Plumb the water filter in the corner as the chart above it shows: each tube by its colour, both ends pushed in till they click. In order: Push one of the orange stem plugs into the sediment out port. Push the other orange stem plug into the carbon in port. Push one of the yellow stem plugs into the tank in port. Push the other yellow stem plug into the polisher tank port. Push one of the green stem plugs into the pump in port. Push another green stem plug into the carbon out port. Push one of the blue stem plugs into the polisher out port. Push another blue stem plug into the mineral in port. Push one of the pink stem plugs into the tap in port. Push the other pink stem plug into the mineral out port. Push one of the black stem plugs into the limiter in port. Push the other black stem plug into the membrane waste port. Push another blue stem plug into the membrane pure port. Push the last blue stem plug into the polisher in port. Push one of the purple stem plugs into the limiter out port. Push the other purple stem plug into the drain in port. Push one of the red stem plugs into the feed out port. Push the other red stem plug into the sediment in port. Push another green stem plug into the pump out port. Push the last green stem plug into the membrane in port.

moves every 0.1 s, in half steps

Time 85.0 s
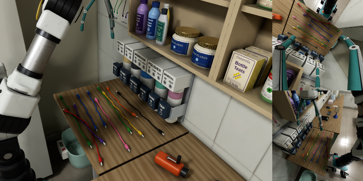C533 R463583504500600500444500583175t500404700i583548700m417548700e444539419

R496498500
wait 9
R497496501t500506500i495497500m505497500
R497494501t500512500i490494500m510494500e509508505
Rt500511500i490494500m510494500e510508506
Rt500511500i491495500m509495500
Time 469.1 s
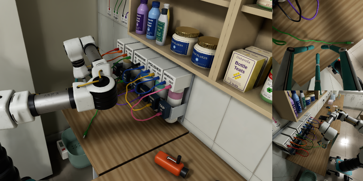C533 R449670486523597504439518423030t500478700i519511700m482511700e474605405

hold
hold
R497498501
R498500499498502499500
R497502489494514503500
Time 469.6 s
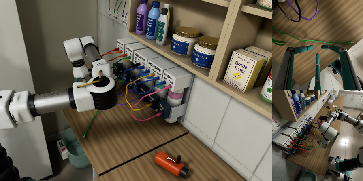C533 R449670486523597504438518423030t500478700i519511700m482511700e474605405

R495504476488528505500e497488505
R494506466483538506500e495472504
R495508460481544505500e493460505
R494510458478546506500e490458510
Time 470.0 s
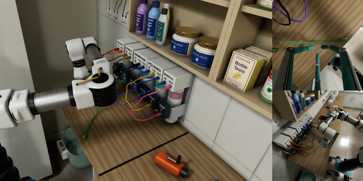C533 R448671481520598493426510434030t500478700i519511700m482511700e473602406

R494510458477546503500e490460510
R494510458476546502500e491464508
R494510458477546500500e492476509
R494510455476544498500e491476511
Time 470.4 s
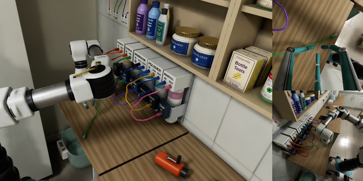C533 R447673473514596477411502454030t500478700i519511700m482511700e472596408

R494510455476544498500e491474511
R494510455475544495500
R495512453475544495500
R494514450474544492500
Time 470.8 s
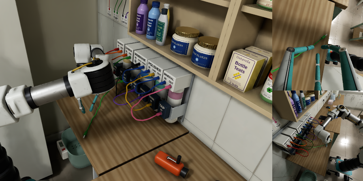C533 R446675464508592462403499476030t500478700i519511700m482511700e470593410

R495516449473542491500e491480508
R496516447472542488500
R499518449472540488500
R507528456473540487500
